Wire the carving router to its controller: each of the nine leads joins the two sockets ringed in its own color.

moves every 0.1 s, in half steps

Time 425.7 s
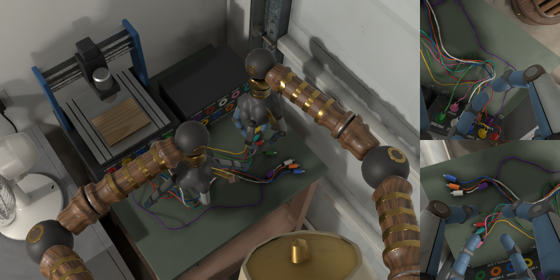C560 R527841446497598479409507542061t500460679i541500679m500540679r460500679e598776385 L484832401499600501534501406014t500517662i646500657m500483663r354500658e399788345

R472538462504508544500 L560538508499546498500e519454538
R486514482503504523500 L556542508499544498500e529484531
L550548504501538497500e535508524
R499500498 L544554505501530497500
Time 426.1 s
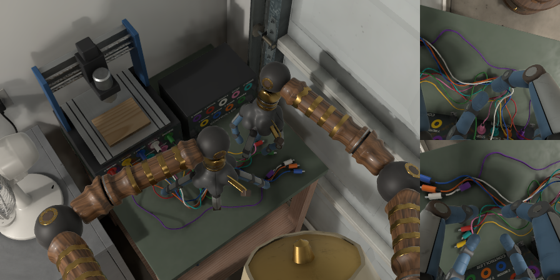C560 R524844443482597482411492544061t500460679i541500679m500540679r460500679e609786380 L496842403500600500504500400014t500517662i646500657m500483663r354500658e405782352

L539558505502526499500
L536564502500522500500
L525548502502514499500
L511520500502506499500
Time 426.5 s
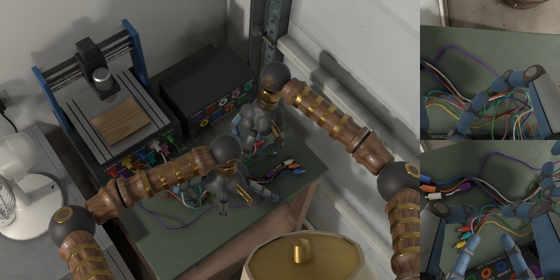C560 R524844443482597481411492544061t500460679i541500679m500540679r460500679e609786380 L503854404500600500490500401014t500517662i646500657m500483663r354500658e411787354

hold
hold
hold
L501498497
hold
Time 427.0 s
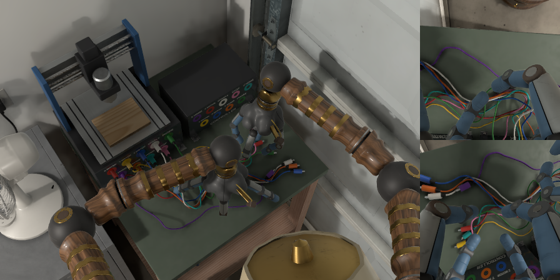C560 R524844443482597481411492544061t500460679i541500679m500540679r460500679e609786380 L503854404500600500490500401014t500517662i646500657m500483663r354500658e411788354

R502498499 L504498498
hold
hold
L499502498t500501500m500499500
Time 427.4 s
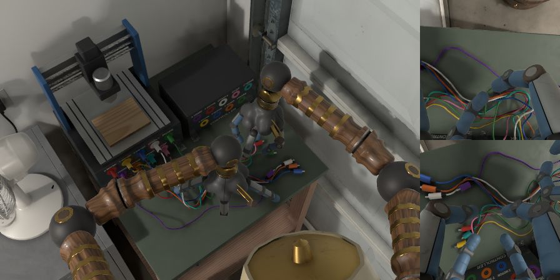C560 R524844443482597481411492544061t500460679i541500679m500540679r460500679e609786380 L503854404500600500490500401014t500517662i646500657m500483663r354500658e412788354

L501524497t500506500m500493500e504504500
L503546497t500508500m500492500
L505556496
L503554497
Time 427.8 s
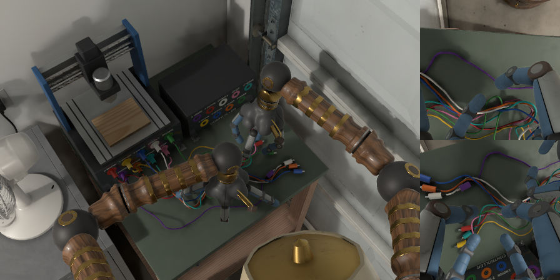C560 R524844443482597481411492544061t500460679i541500679m500540679r460500679e609786380 L504864404500600500490500401029t500525663i646500657m500476663r354500658e412791353

L503548497
R501498497 L504540498
L501534497e507512497
L501526497
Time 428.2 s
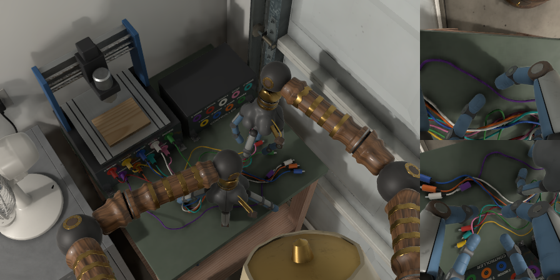C560 R524844443482597481411492544061t500460679i541500679m500540679r460500679e609786380 L504873404500600500490500401030t500525663i646500657m500475663r353500657e414795351

L501512497
L501504497
Lr503500502
Lt500498501m500502501
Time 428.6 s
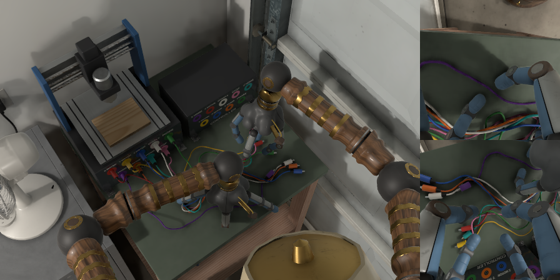C560 R524844443482597481411492544061t500460679i541500679m500540679r460500679e609786380 L504874403499600500490500401030t500525662i646500657m500475662r352500656e414796351

L499500498499498498500t500496501m500504501r502500502
Lt500496500m500504500
L501502497t500495500m500505500
Lt500495500m500505500
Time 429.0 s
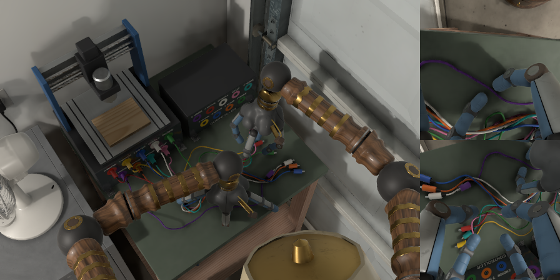C560 R524844443482597481411492544061t500460679i541500679m500540679r460500679e609786380 L504874404500600500490500400019t500519662i646500657m500481662r352500656e414796351

hold
Lt500496500m500504500
Lt500496501m500504501
Lt500496501m500504501
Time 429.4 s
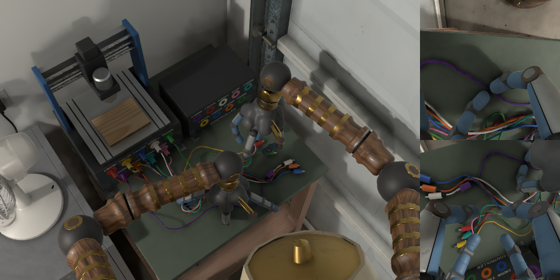C560 R524844443482597481411492544061t500460679i541500679m500540679r460500679e609786380 L504874404500600500490500400008t500513663i646500657m500486662r352499656e414796351

Lt500496501m500504501
Lt500495500m500505500
Lt500495500m500505500
Lt500495500m500505500
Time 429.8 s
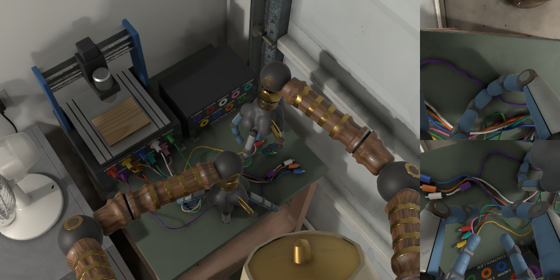C560 R524844443482597481411492544061t500460679i541500679m500540679r460500679e609786380 L504874404500600500490500400000t500508663i646500657m500491663r352499656e414796351

Lt500496500m500505501
Lt500499499m500501499
Lt500496496i497500503m500507495r504501503
Lt500492494i493500506m500511491r507501507
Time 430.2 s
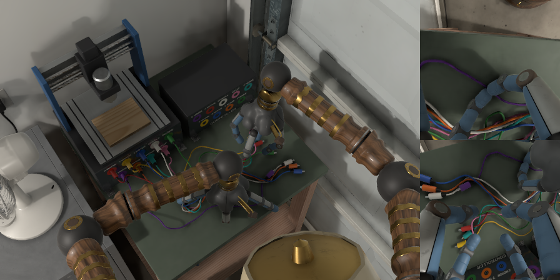C560 R524844443482597481411492544061t500460679i541500679m500540679r460500679e608786380 L504874404500600500490500400000t500507663i645500658m500491663r353500657e414796351

Lt500491493i493500506m500514490
Li492500506r507500506
Li492500506r508500506
Lt500491493i492500506
Li492500506r508501506
hold
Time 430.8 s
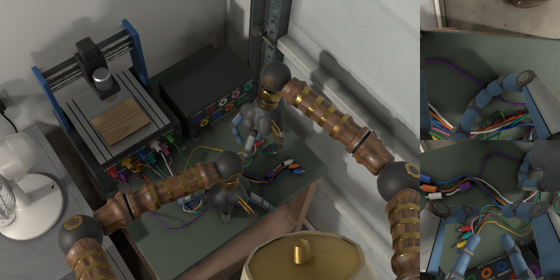C560 R524844443482597481411492544061t500460679i541500679m500540679r460500679e609786380 L504874404500600500490500400000t500507663i637500665m500492663r356499659e414796351

L499500498i492500506
L499480498
L497454499501500497500
L496430500503500497500r508500506e485472506
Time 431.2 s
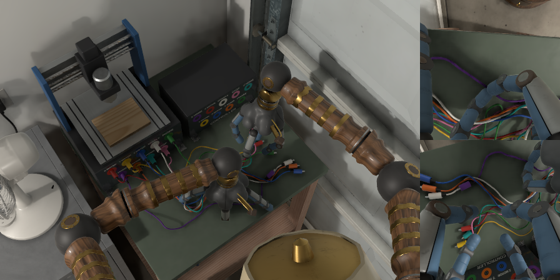C560 R524845443482597481411492544061t500460679i541500679m500540679r460500679e609786380 L504867404501600501490501401000t500507664i630500671m500492664r361500663e413794351

L495418502504500494500r508500506e478466505
L490410507508502488500r508500505e466470493
L484404509512502484500r508500505e455478478
L479404512518504477500r508500505e444486463
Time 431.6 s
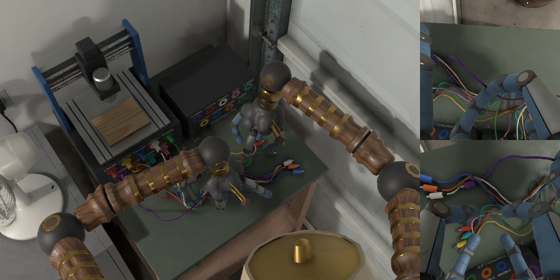C560 R524844443482597481411492544061t500460679i541500679m500540679r460500679e609786380 L501847406511599508489510401000t500507664i629500671m500492664r371500670e405788349

L478408514521504473500r508500504e442496453
L480418513519504474500r508500504e450504452
L484430509516504478500r507500504e462508458
L490448507512504482500e472510466
